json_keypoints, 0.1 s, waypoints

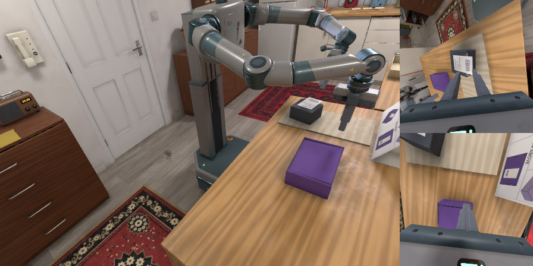R 762 -250 947, -5 0 -100, 100 0 -5, 0. L 600 87 957, -12 -64 -76, 7 76 -65, 37. Base. Camera 810 -1102 1488, -57 58 -58, 77 62 -13
{"right": {"points": [767.5, -249.6, 1066.8, 751.5, -249.9, 947.4, 771.5, -249.9, 946.4]}, "left": {"points": [614.4, 163.7, 1048.1, 602.2, 108.5, 938.5, 598.5, 65.3, 975.4]}, "base": [0.0, 0.0, 0.000]}

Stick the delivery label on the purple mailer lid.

{"right": {"points": [767.2, -250.2, 1066.5, 750.8, -249.6, 947.2, 770.8, -249.6, 946.1]}, "left": {"points": [604.5, 156.6, 1018.6, 591.8, 98.6, 910.5, 585.4, 56.8, 948.7]}, "base": [0.0, -0.2, 0.000]}
